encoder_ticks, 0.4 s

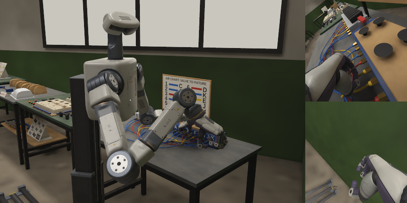R joints 27 38 -14 127 34 -103 32, 501 -254 317, 0 -1 -100, 100 0 0, 16, tips 17 25 106, 17 69 108, 6 44 74, -10 41 66, -22 40 60. L joints 4 31 16 80 -7 -108 123, 347 610 50, 7 10 -99, 82 -57 0, 0, tips 16 -43 106, 20 -50 107, 7 -45 63, -10 -41 57, -22 -41 52. Torso joints 884. Base. Camera 479 -1259 728, -19 96 -22, 98 20 0
2359,2476,1893,3497,2434,871,2414,16,17,25,106,17,69,108,6,44,74,-10,41,66,-22,40,60,2091,2399,2226,2953,1973,820,3442,0,16,-43,106,20,-50,107,7,-45,63,-10,-41,57,-22,-41,52,884,0,0,2048

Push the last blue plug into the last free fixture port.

2359,2476,1892,3496,2433,871,2414,16,17,25,106,17,69,108,6,44,75,-10,41,66,-22,40,60,2067,2397,2238,3015,1975,778,3435,1,20,-58,94,23,-36,94,7,-45,63,-10,-43,56,-21,-41,51,884,0,0,2048
